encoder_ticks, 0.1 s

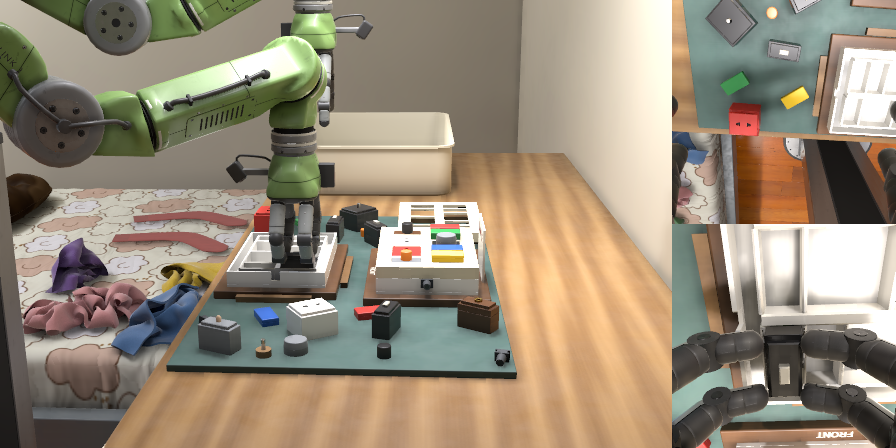R joints -33 -19 45 76 134 129 79, 382 -3 50, 0 0 -100, 5 100 0, 20, tips 18 -18 130, 18 17 130, -18 18 130, -18 -18 130. L joints 7 -46 93 70 72 -162 155, 394 237 217, 0 0 -100, 0 -100 0, 126, tips 18 74 147, 18 -74 147, -18 -74 147, -18 74 147. Torso joints 778. Base. Camera 495 -1186 430, -5 96 -27, 100 5 -2
1675,1832,2565,2914,3573,3512,2951,20,18,-18,130,18,17,130,-18,18,130,-18,-18,130,2128,1526,3112,2844,2870,206,3814,126,18,74,147,18,-74,147,-18,-74,147,-18,74,147,778,0,0,2048

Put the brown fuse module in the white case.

1675,1832,2565,2914,3573,3512,2951,22,18,-20,130,18,19,130,-18,19,130,-18,-18,130,2128,1526,3112,2844,2870,206,3814,126,18,74,147,18,-74,147,-18,-74,147,-18,74,147,778,0,0,2048
